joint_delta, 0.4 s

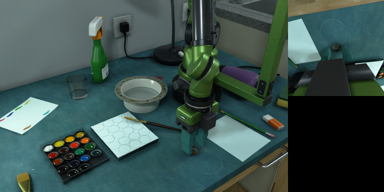R joints -20 18 23 135 -23 34 -43, 217 190 27, 0 0 -100, 100 -2 0, 38. Camera 654 544 525, -52 -66 -54, -78 62 -1

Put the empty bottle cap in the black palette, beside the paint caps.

R492517489502491480517500
